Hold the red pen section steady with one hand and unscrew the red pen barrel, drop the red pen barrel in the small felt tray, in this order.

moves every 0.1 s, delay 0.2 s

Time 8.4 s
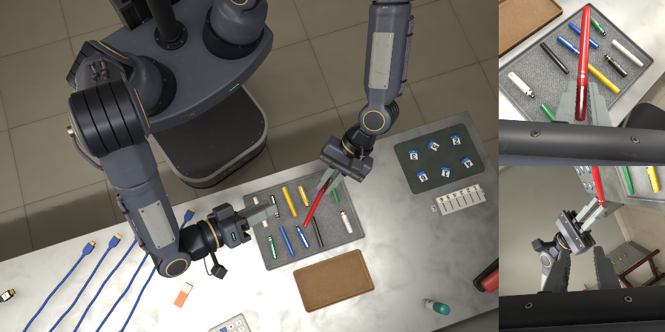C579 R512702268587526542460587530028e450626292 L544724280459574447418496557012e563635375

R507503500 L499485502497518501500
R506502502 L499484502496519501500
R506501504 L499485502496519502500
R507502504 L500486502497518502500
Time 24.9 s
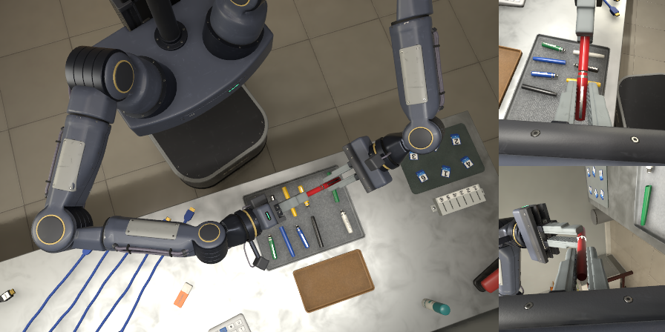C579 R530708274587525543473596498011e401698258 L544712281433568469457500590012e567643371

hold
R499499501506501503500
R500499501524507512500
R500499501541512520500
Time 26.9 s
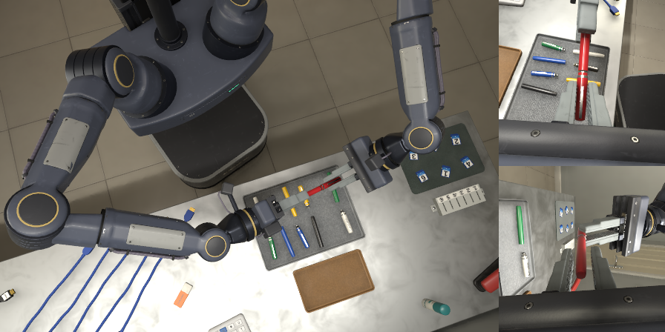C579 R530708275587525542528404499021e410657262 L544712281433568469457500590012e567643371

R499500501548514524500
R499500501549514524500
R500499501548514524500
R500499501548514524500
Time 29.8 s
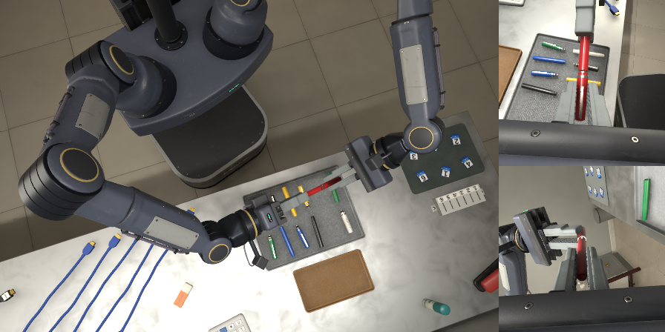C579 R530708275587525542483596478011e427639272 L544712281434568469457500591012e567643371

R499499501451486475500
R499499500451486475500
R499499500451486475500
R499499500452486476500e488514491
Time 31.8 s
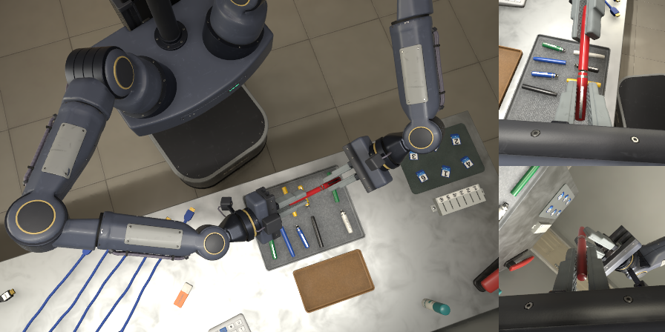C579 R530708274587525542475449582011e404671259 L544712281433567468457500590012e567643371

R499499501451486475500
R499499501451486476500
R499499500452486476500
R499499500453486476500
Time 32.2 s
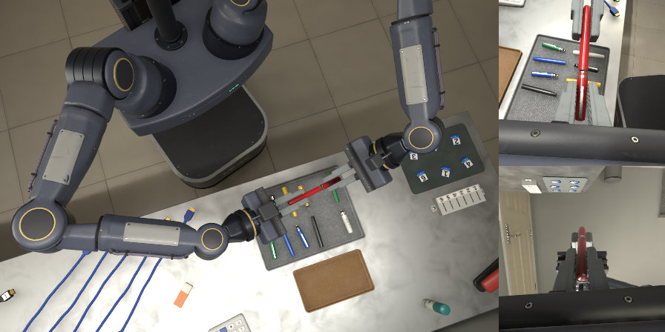C579 R530708274587525542452527583011e402682258 L544712281433567469457500590012e567643371

R499499500451486475500
R499499501451486475500
R499499501457488478500
R499499501475493487500
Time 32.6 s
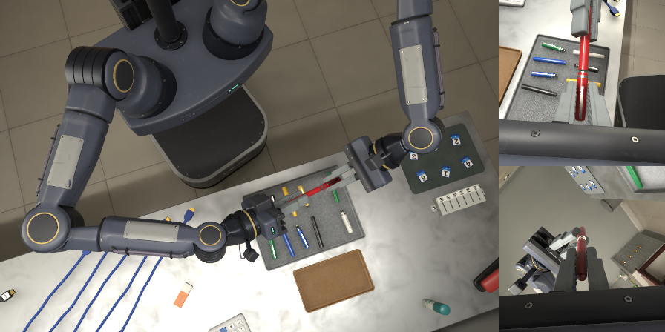C579 R530708274587525542460586531011e401693258 L544712281433568469457500590012e567643371

hold
R499499500499500499500
hold
R499499500500500500500
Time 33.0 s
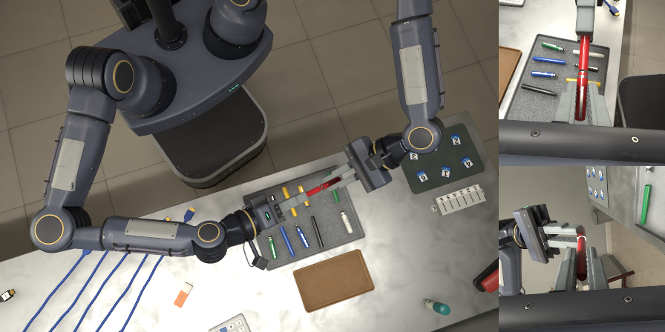C579 R530708274587525542473596499011e401697258 L544712281433568469457500590012e567643371

hold
hold
R499499501500500500514
R499499501500500500510
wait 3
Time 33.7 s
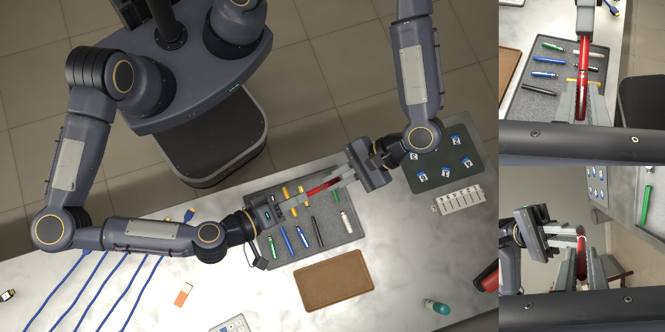C579 R530708274587525543473596498011e401697258 L544712281433568469457500590012e567643371

hold
R499499501506502503500
R499499501524507512500
R500499502541512520500
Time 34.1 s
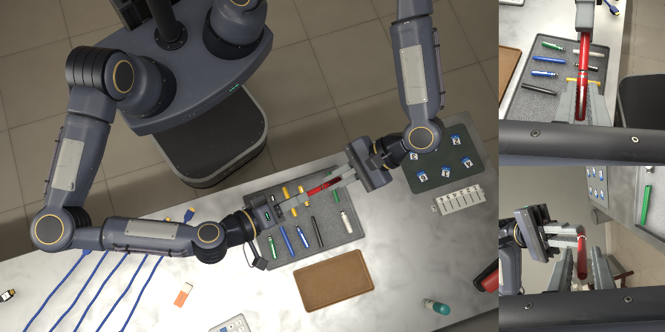C579 R530708274587525542473596499021e401696258 L544712281434568469457500590012e567643371

R500499501548514523500
R500499501548514524500
R500499500548514524500
R500499501549514525500
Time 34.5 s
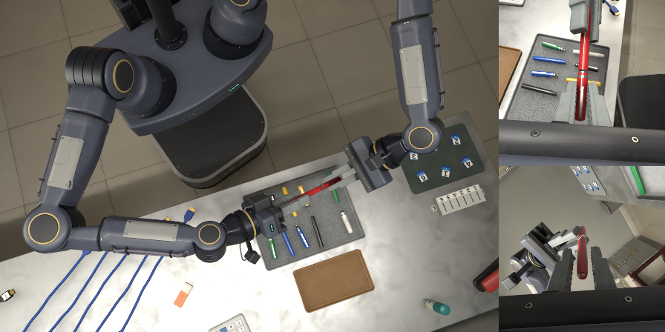C579 R530708274587525542454569556021e401687258 L544712281434568469457500590012e567643371

R499500501549514524500
R499499501548514524500
R500499501548514524500
R500499501548514524500
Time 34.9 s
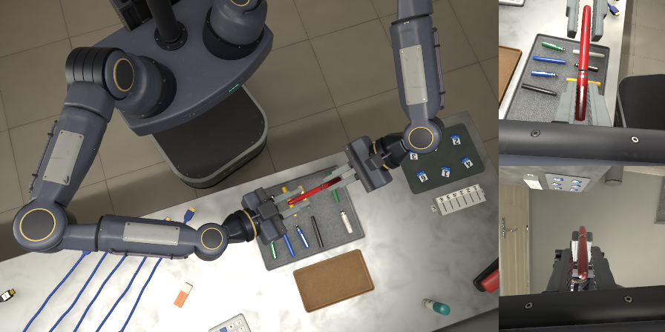C579 R530708274587525542458495590021e403676258 L544712281433568469457500590012e567643371

R500500501547514523500
R499499501549514524500
R499499502549514524500
R500499501549514524500
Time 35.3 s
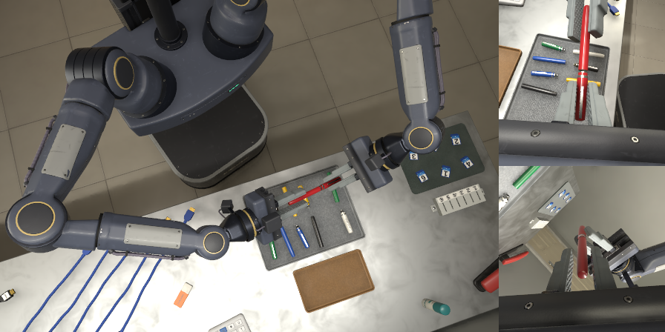C579 R530708274587525542489426566021e406666260 L544712281433568469457500590012e567643371

R500499501549514524500
R500499501548514523500
R499500501549514524500
R499500501548514524500
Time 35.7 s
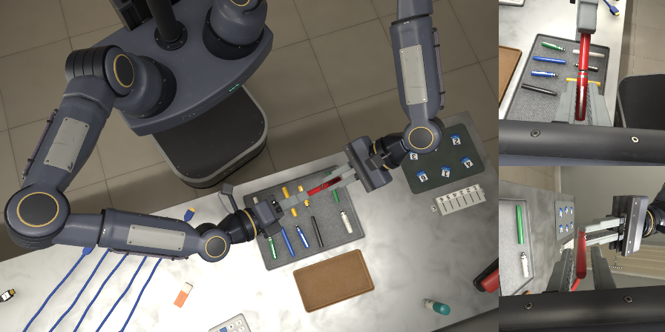C579 R530708274587525542528404499021e410657262 L544712281433568469457500590012e567643371

R500499501548514524500
R500499501548514524500
R500499501548514524500
R499499501548514524500
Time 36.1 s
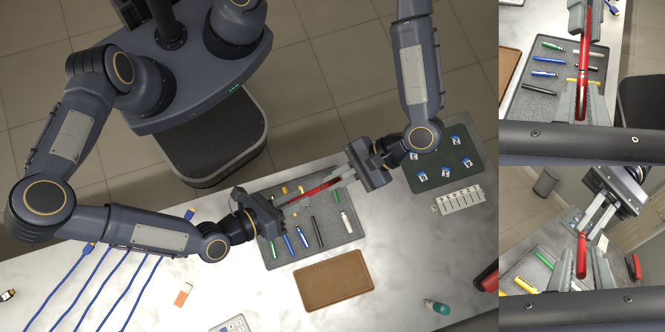C579 R530708274587525542549445432021e416649265 L544712281433568469457500590012e567643371

R499499501549514524500
R500499501549514524500
R500500501549514524500
R500500501548514524500
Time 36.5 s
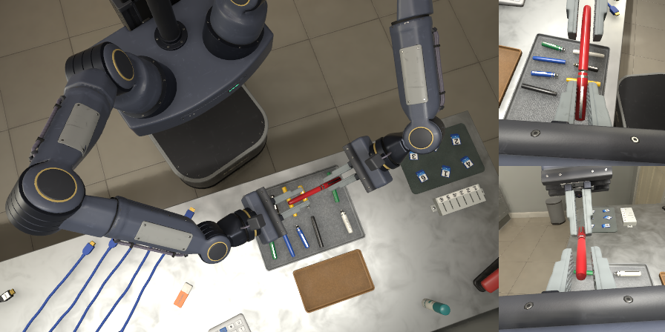C579 R530708274587525542538522410021e421643268 L544712281433568469457500590012e567643371

R499499501548514524500
R499499501548514524500
R499499501548514524500
R500500501549515525500
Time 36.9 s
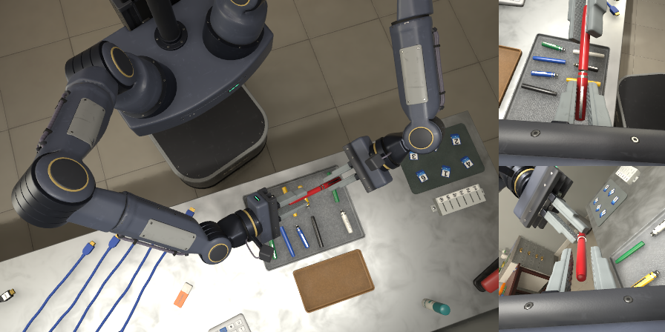C579 R530708274587525543503584445021e426640271 L544712281433568469457500590012e567643371

R500500501548514524500
R500499501543512521500
R499499500525507512500
hold
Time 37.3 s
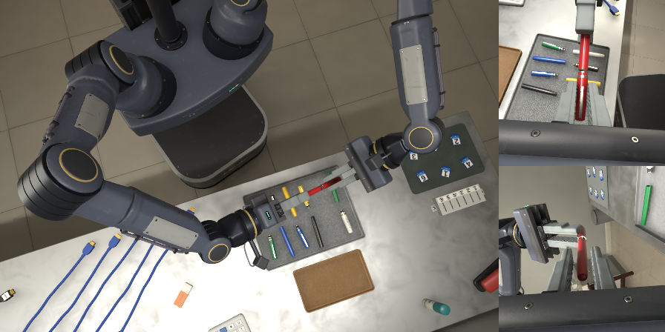C579 R530708275587525543466593515021e430637273 L544712281433568469457500590012e567643371

R499499501
R500499501499500500479
hold
hold
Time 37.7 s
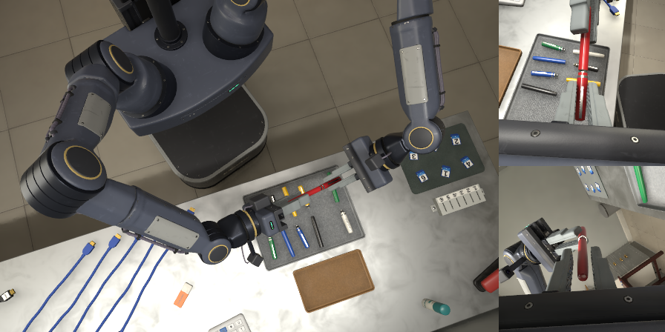C579 R530708274587525542461587530021e430637274 L544712281433568469457500590012e567643371

R499499501
R499499501
hold
R499499501494498497500
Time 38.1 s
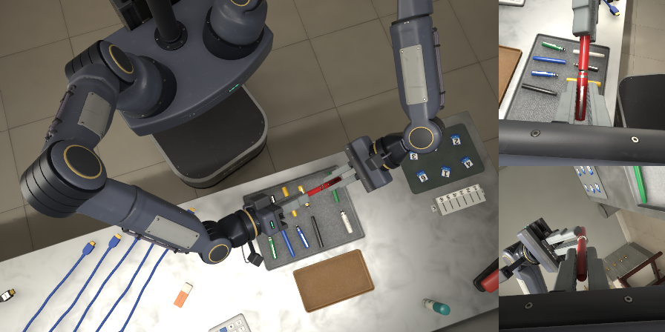C579 R530708274587525542460587530011e430637274 L544712281433568469457500590012e567643371

R499499501477493488500
R499499501460489480500
R499499500453487476500e490509492
R499499500451485475500
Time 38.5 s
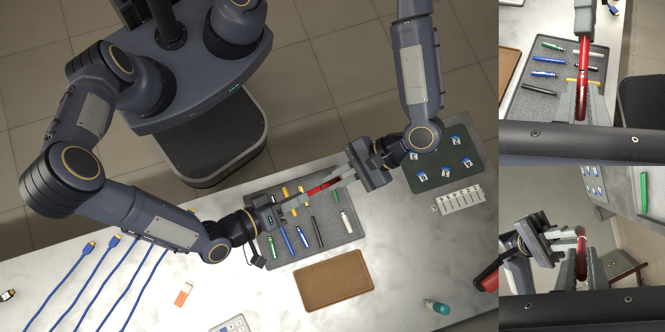C579 R530708275587526542477597488011e428638273 L544712281433568469458500591012e567643371

R499499500451486475500
R499499501451486475500
R499499501452486475500
R499500500452486476500
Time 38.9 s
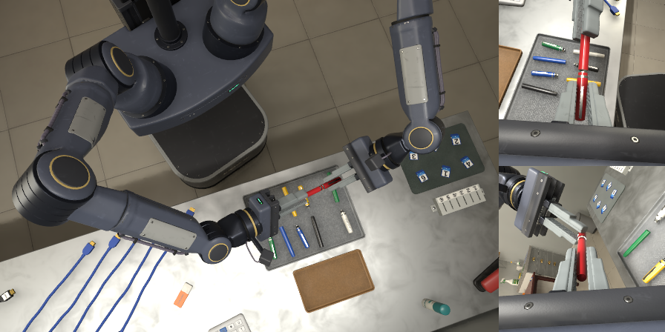C579 R530708275587526542513571431011e424641270 L544712281434568469457500590012e567643371

R499499500451486475500
R499499500451486475500
R499499500451486475500e487515491
R499499500452486476500
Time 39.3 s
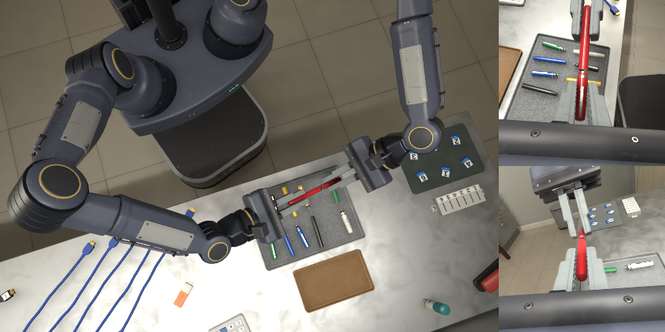C579 R530708275587525542544500410011e420645267 L544712281434568469457500590012e567643371

R499499500451486475500
R499499500450486475500
R499499500451486475500
R499499500452486476500
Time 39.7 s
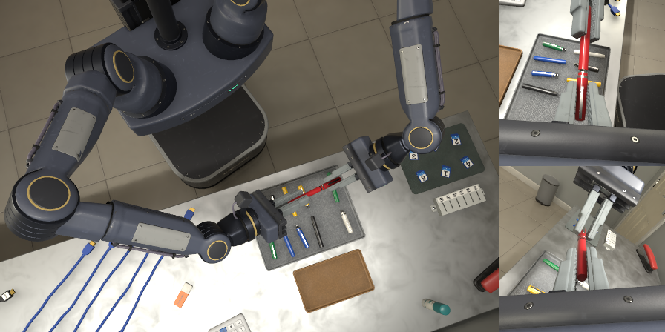C579 R530708275587525542546429448011e414651264 L544712281434568468457500590012e567643371

R499499500451486476500
R499499500451486475500
R499499500452486475500
R499499500452486476500
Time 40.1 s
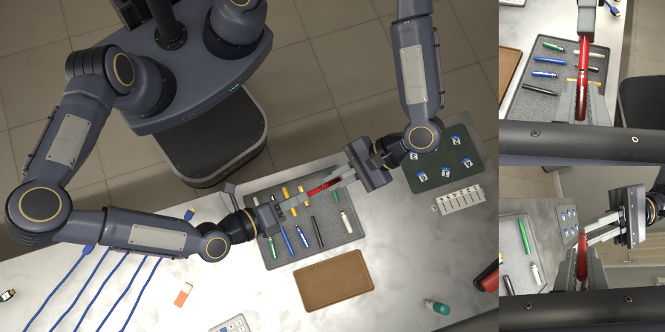C579 R530708275587525542519404519011e409659261 L544712281433568468457500590012e567643371

R499499500451486476500
R499499500451486475500
R499499500451486475500
R499499500451486475500
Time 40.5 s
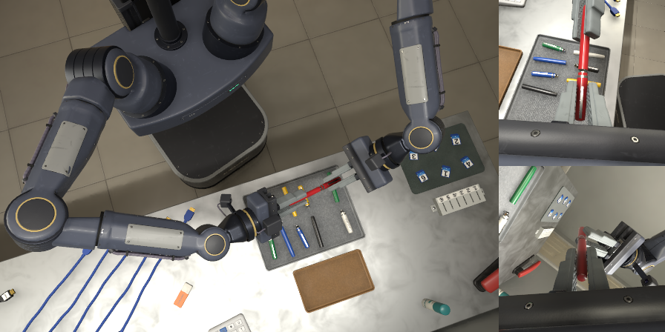C579 R530708274587525542479441578011e405668259 L544712281433567468457500590012e567643371

R499499500451486475500
R499499500452486476500
R499499500451486475500
R499499501451486475500
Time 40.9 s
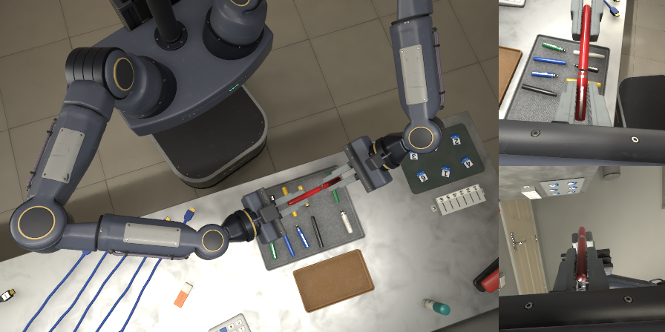C579 R530708274587526543451527583011e402678258 L544712281433567468457500590012e567643371

R499499501452486476500
R498498501452486476500
R498499500452486476500
R499499500458488478500
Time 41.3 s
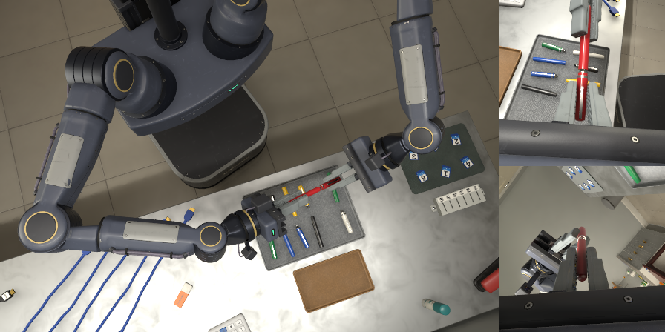C579 R530708274587526542457581539011e401689257 L544712281433567469457500590012e567643371

R499499500476493487500
hold
hold
R499499501501501500514
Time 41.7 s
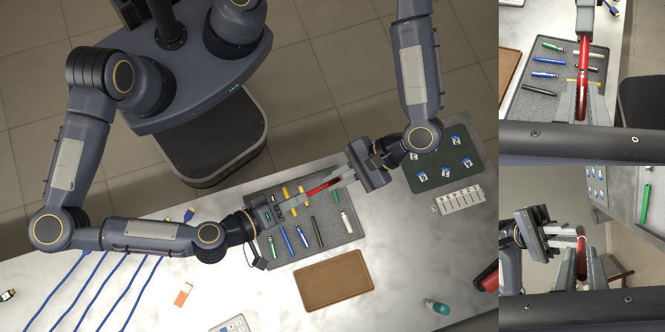C579 R530708274587525542473596498011e401696258 L544712281433568469457500590012e567643371

R499499501501501500510
hold
hold
hold
